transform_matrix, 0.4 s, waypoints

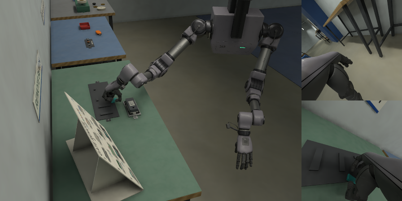R 473 -680 811, -1 2 -100, -16 -99 -2, 14, tips 15 26 108, 23 67 110, 5 43 74, -11 40 66, -27 37 59. L 623 27 596, 0 0 -100, -100 -1 0, 96, tips 15 12 123, 26 -105 124, 5 -106 125, -16 -106 122, -40 -102 103. Base. Camera 1681 -324 1673, -82 -10 -57, -12 99 0
right matrix: 0.987 -0.159 -0.011 0.473 -0.158 -0.987 0.019 -0.680 -0.013 -0.017 -1.000 0.811; gripper: 0.014; thumb: 0.015 0.026 0.108; index: 0.023 0.067 0.110; middle: 0.005 0.043 0.074; ring: -0.011 0.040 0.066; little: -0.027 0.037 0.059
left matrix: 0.006 -1.000 0.000 0.623 -1.000 -0.006 0.001 0.027 -0.001 0.000 -1.000 0.596; gripper: 0.096; thumb: 0.015 0.012 0.123; index: 0.026 -0.105 0.124; middle: 0.005 -0.106 0.125; ring: -0.016 -0.106 0.122; little: -0.040 -0.102 0.103
base: 0.000 0.000 0.000

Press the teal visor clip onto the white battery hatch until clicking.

right matrix: 0.987 -0.159 -0.009 0.473 -0.158 -0.987 0.018 -0.681 -0.012 -0.016 -1.000 0.807; gripper: 0.013; thumb: 0.016 0.028 0.108; index: 0.023 0.065 0.110; little: -0.027 0.038 0.059
left matrix: 0.006 -1.000 0.000 0.623 -1.000 -0.006 0.000 0.026 0.000 0.000 -1.000 0.596
